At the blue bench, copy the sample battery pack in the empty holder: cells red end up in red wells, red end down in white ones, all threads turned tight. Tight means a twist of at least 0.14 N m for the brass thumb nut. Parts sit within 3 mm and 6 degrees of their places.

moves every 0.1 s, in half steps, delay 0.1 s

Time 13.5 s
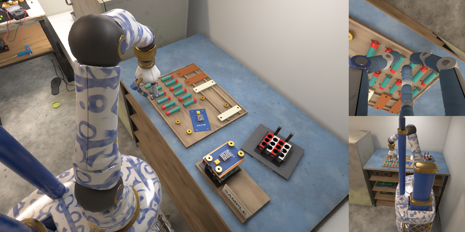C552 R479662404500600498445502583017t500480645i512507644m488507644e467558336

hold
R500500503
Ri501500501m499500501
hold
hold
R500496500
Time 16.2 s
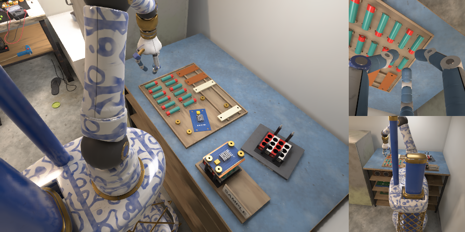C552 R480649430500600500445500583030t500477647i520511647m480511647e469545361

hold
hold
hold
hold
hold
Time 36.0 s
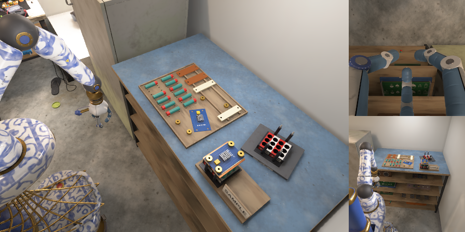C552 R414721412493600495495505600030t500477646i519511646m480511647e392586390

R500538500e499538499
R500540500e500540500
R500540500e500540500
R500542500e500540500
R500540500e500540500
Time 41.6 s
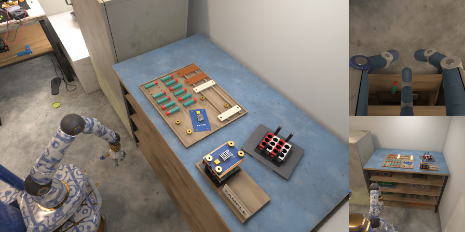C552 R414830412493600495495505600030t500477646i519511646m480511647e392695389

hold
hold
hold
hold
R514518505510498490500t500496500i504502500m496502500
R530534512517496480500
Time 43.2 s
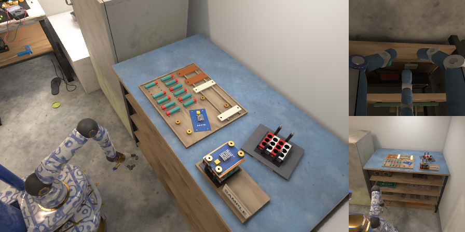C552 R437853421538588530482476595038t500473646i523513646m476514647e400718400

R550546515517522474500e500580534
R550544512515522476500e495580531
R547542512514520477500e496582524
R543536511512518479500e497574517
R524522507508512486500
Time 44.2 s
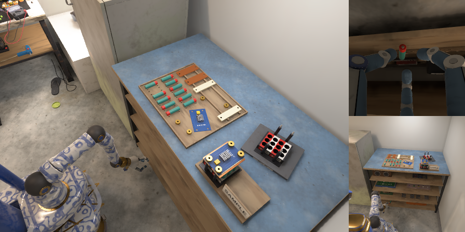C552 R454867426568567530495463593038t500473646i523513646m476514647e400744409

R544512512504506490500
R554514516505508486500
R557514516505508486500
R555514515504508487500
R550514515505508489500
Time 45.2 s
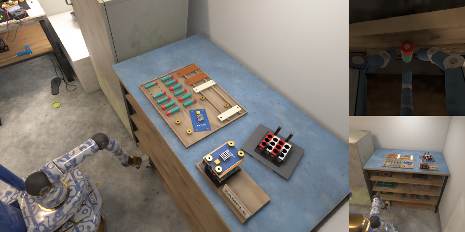C552 R475873432579555528498458591038t500473646i523513646m476514647e401762408

hold
hold
hold
Rt500505500i495498500m505497500
Rt500510500i491495500
Rt500505500i496498500m505497500
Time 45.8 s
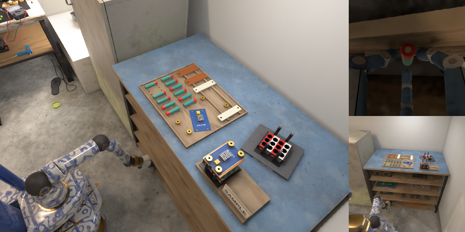C552 R478875433579555528498458591036t500474646i522513646m477513647e402764407

Rt500505500i496497500m505497500
Rt500501500i498499499m502499499
Rt500505498i494496497m506497497
Rt500507497i491495496m508495496
Rm507496497
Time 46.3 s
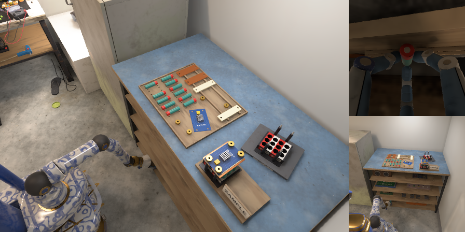C552 R478875433579555528498458591019t500483646i515509646m485508645e402764407

Ri494495497
Ri494494497
Rt500503499i497495498m500501500
hold
hold
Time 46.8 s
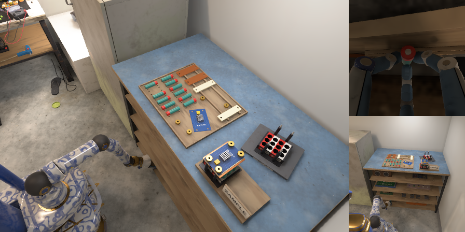C552 R478875433579555528498458591016t500483646i515509646m488507644e402764407

R493492499
R484484496
R474482492
R464486488m501499500
R460488486t500504498i496495498
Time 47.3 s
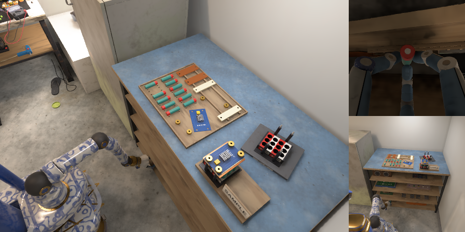C552 R474872432579555528498458591017t500483646i515509646m488508644e401760408

R457488484t500505498i495494497m502498499
R455486484499500501500m502498499
R452484484497496506500t500506498i494493497m503498499e499468504
R447480482495492511500m502499499
R443476478492490517500
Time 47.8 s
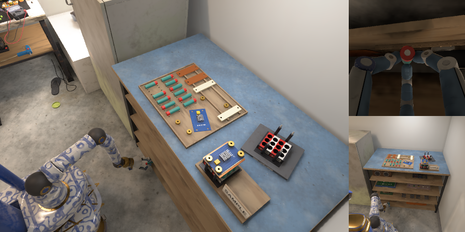C552 R462869428578557528497458591015t500483646i515509646m490506644e399753411

R443476478492488520500
R449478481493488518500
R469486489495494511500
R491496497497498506500t500506497i493493496m500501500
hold
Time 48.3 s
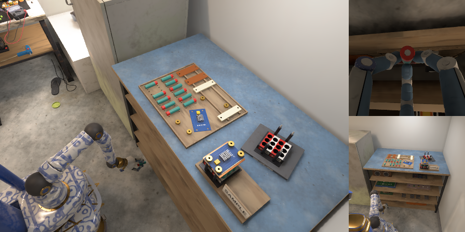C552 R449863423566569530495464593014t500483646i515509646m491506643e399739409

R500500500
R497498500499498501500
R482482496494492509500
R466466492489484517500
R459458491486480523500
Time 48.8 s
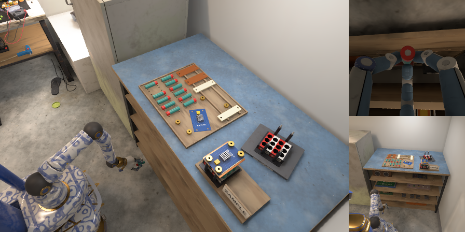C552 R446861422561573531493466594014t500484646i515509646m490506643e399736408

R457458489485478524500i494492496
R456456491483478526500
R455454492483480526500m501499500
R452448492482486527500
R449444495478494529500
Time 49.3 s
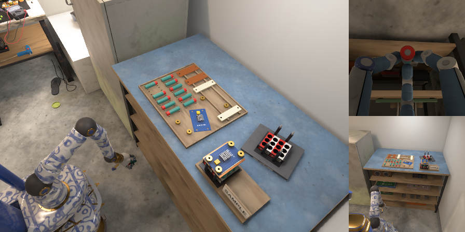C552 R433850420537589528481477596014t500484646i515509646m491506643e398716400

R448442497478498529500
R446442498478498529500
R448442502475498529500
R448442508475500529500
R444440518479504524500
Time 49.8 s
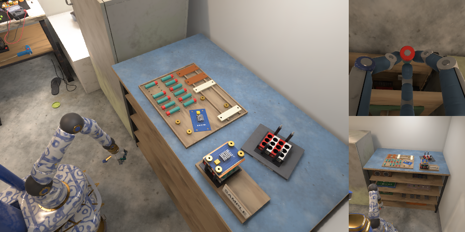C552 R418835420512599510484492598014t500483646i515508646m491506644e389698393

R442440528486508517500
R438438541490512513500
R437438550493514510500
R436436555496514510500
R437438556496514510500
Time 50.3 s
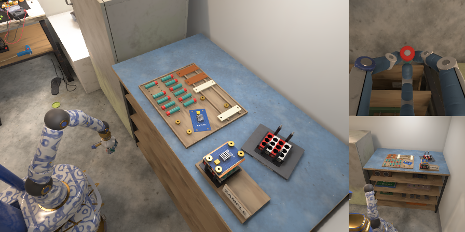C552 R401818430499600500494500600014t500483646i515508646m491506644e377689392

R439440557494514509500e458484509
R439440557494514509500
R439440557494514509500
R440442556496512507500
R448448547496512507500
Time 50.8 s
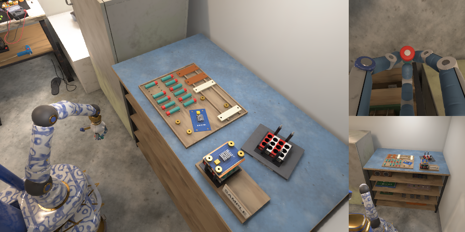C552 R384802445491599496506505600014t500483646i515508646m491506644e366685392

R462462536497510506500
R479480522
hold
R499498501
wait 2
R501500499
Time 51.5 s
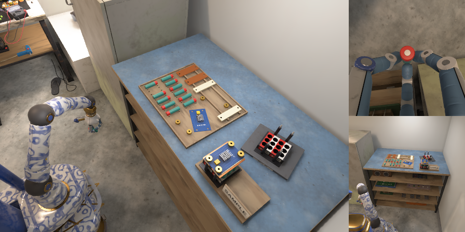C552 R377795452488599495512507599014t500483646i515508646m491506644e362684393

R501498499
R500494500
R500486500e499488501
R500480500e500478503
R500474500e501472504
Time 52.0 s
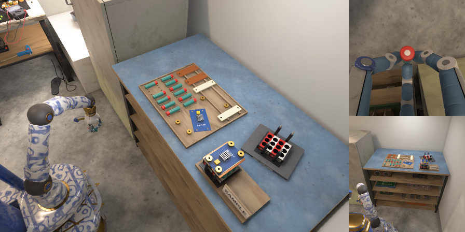C552 R377793452488599495512506599014t500483646i515508646m491506644e362683393

R500470500e500470503
R500462500e500464500
R500456500e500460500
R500450500e500456497
R500448500e499456496
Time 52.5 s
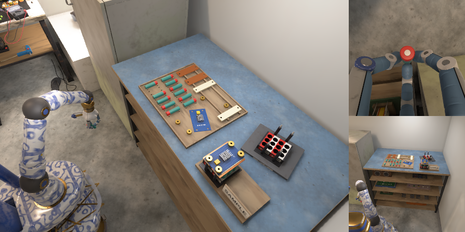C552 R377783452488599495512506599014t500483646i515508646m491506644e362674393

R501456499t500505498m501499499e499460499
R500460500e501462501
R500458500e501460501
R500458500e500458500
R499458499e500460500
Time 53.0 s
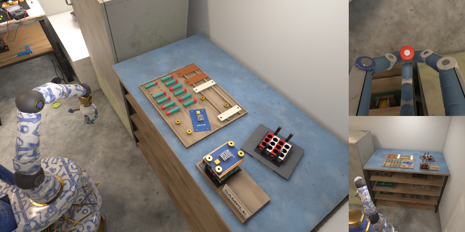C552 R377771452488599495512506599014t500483646i515508646m491506643e362662392

R500460500e500462500
R500462500e500462503
R500460500e500460503
R500460500e501460501
R500458500e500460500
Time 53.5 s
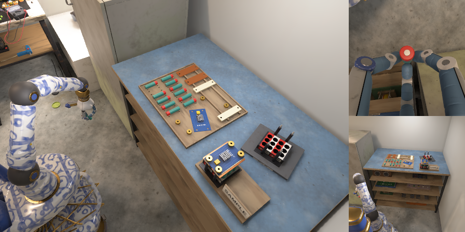C552 R377761452488599495512506599014t500483646i515508646m491505643e362651392

R501458499e500460500
R500458500e500460500
R500460500e501460501
R500458500e500458500
R500458500e500458500
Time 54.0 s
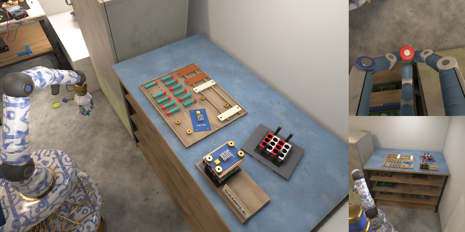C552 R377748452488599495512506599014t500483646i515508646m491505643e362640392

R500458500e500460500
R500460500e500460500
R500460500e500460500
R499460499e501460501
R500458497e500460500
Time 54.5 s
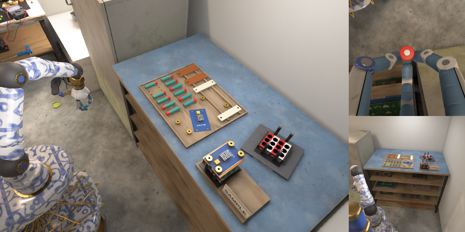C552 R377738452488599495512506599014t500483646i515508646m491505643e362629392

R500458500e500460500
R500460500e500462503
R500460500e499460501
R500460500e501460501
R500458500e501460501
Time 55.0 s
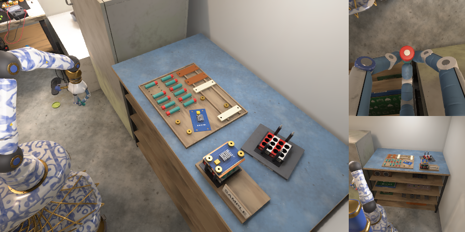C552 R376726452488599495512506599014t500483646i515508646m491505643e362618392

R500458500i493492496m500501500e500460500
R500458500e500460500
R501458499e500460500
R500460500e501462501
R500460500e501462501
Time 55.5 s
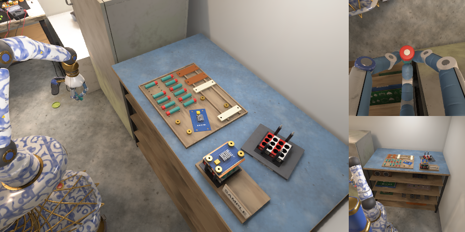C552 R377715452488599495512506599014t500483646i515508646m491506643e362607392

R500460500e499460501
R500458500e499460501
R500458500e501460501
R501460499e501460501
R500462500e501460501
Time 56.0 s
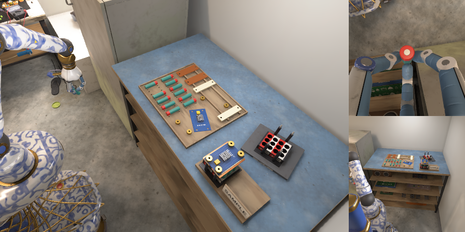C552 R377704452488599495512506599014t500483646i515508646m491506643e362596392

R500464500e500462503
R500468500e501464504
R499476499e501470504
R500482500e500480503
R500488500e500490500
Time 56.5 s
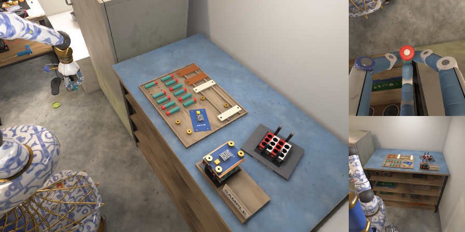C552 R377696452487599495512507599014t500483646i515508646m491506643e362586393

hold
hold
Ri493493496m500499500
R500494500
R500484500e500486500
R500470500e500470503
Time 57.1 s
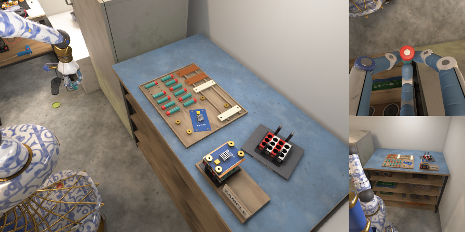C552 R377695452488599495512507599014t500483646i515508646m491506643e362584393

R500458500e500458503
R500450500e500454497
R501444499e500454494
R501450499e500456497
R500458500e499460501
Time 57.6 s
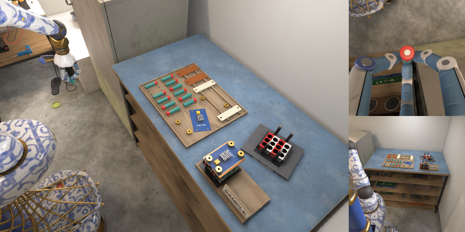C552 R377683452488599495512506599014t500483646i515508646m491506643e362573392

R500460500e499462501
R500460500e500462500
R500460500e501462501
R500460500e501460501
R499458499e500458500
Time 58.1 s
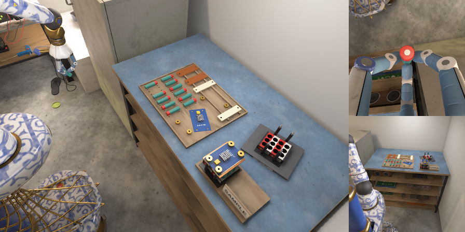C552 R377672452488599495512506599014t500483646i515508646m491506643e362562392

R499460499e500460500
R500462500e501462501
R500470500e503464506
R500482500e502476507
hold
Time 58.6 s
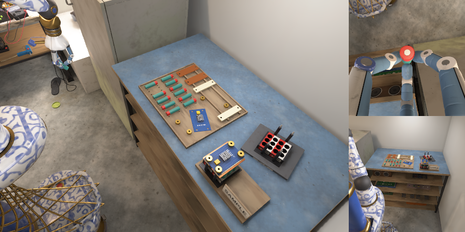C552 R377662452488599495512506599014t500483646i515508646m491506643e362552393

hold
hold
hold
hold
B501499500
B505494500
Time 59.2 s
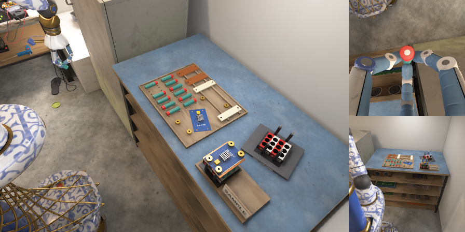C552 R377661452488599495512507599014t500483646i515508646m491506643e362551393

R501498499 B511487500
B517481500
B522475500
B527469500
B532463500
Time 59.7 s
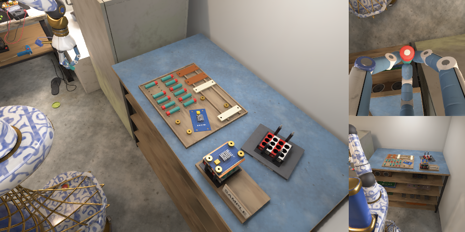C552 R385661450488599495512506599014t500483646i515508646m491506643e372550391

B536458500
B539454500
B542452500
B544449499
B545448499
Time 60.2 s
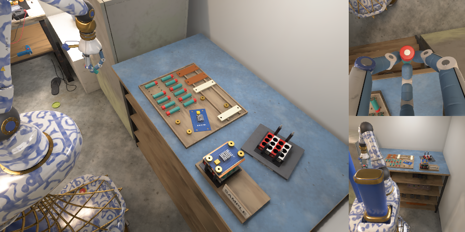C552 R417661443488599495512506599014t500483646i515508646m491506643e402550385

B546447500
B546448500
B544449500
B542451500
B540454500
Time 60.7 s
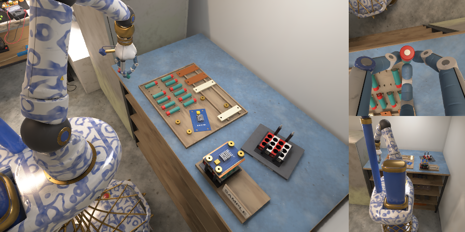C552 R451661436487599495512506599014t500483646i515508646m491506643e439550377

B537458500
B533462500
B528468500
B523473500
B517479500
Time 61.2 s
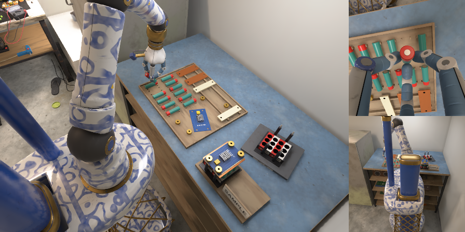C552 R483661430487599495512506599014t500483646i515508646m491506643e468550371

B512486500
B506494500
hold
hold
hold
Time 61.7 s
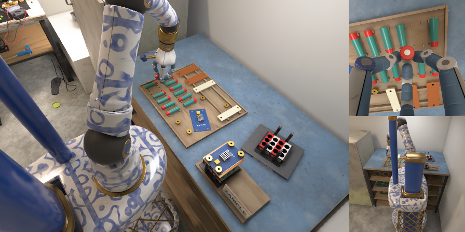C552 R491661428487599495512506599014t500483646i515508646m491506643e476550369

hold
hold
R497500503499500501500
R488504521497504511500
R478510543495510523500
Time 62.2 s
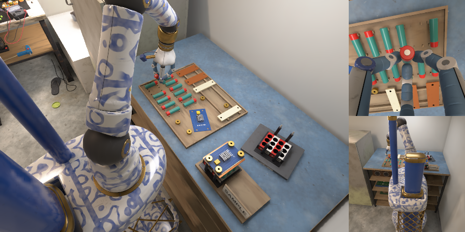C552 R491661428487599495512507599014t500483646i515508646m491506643e476551370

R471512556492512528500
R467514560492514531500
R464516563492514534500
R467516563492514534500
R467516563492514534500
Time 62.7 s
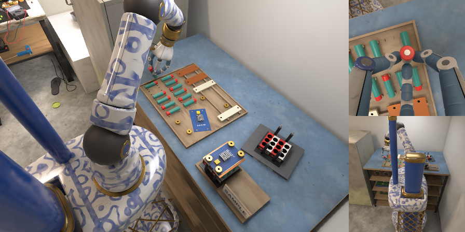C552 R482664443462592490519518596014t500483646i515508646m491506643e484565382

R466516561492514534500
R468518558493514533500
R471524553495514531500
R481538534496510521500
R489550517
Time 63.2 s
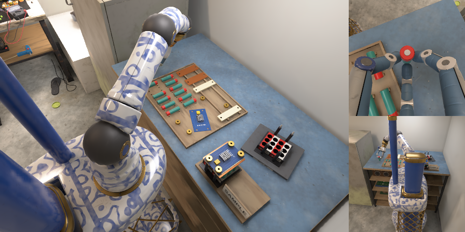C552 R473668457438577490523531592014t500483646i515508646m491506643e491588394

R494544506
R499532501
R501522499
R501514499
R500506500
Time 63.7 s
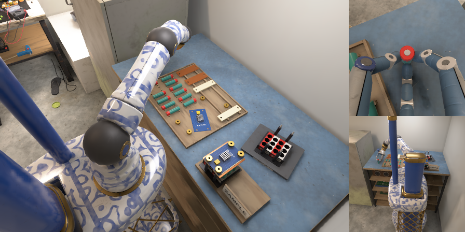C552 R471679461432573491524534591014t500483646i515508646m491506643e492598396

hold
hold
R499498499503500486500t500503499i496496498
R497492500504500473500t500501500i499500500
R494486497504500467500t500499500i501501500m499501500
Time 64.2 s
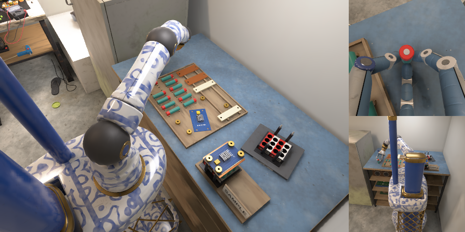C552 R471680461433574491524533591014t500483646i516508646m491505643e491596396

R494482497505500466500t500498500i502501500m498501501
R493478499505500466500m497502500
R493478499504500465500t500497499i502501499m497502500
R493480499502500466500i502501500m497502500
R493480499504500467500t500498500i502501500m496502502
